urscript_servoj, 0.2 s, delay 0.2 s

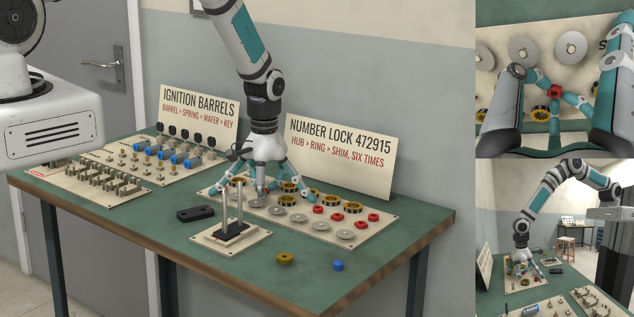R joints -13 69 76 0 35 -28, 654 135 -2, 0 0 -100, 75 66 0, 29, tips 0 -23 132, 110 -36 131, 14 18 132, -13 18 132, -109 -36 133. Torso joints 869. Base. Camera -225 -894 593, 58 74 -35, 78 -62 -1
servoj([-0.2218, 1.2075, 1.3251, -0.0004, 0.6048, -0.4937])
rq_move(209)
set_thumb([0.000, -0.023, 0.132])
set_index([0.110, -0.036, 0.131])
set_middle([0.014, 0.018, 0.132])
set_ring([-0.013, 0.018, 0.132])
set_little([-0.109, -0.036, 0.133])
set_torso([0.869])
set_base([0.000, 0.000, 0.0000])

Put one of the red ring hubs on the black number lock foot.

servoj([-0.2208, 1.2232, 1.3146, 0.0000, 0.6034, -0.4886])
rq_move(203)
set_thumb([0.000, -0.023, 0.133])
set_index([0.116, -0.038, 0.126])
set_middle([0.014, 0.020, 0.133])
set_ring([-0.014, 0.019, 0.133])
set_little([-0.113, -0.037, 0.128])
set_base([0.000, 0.000, -0.0001])
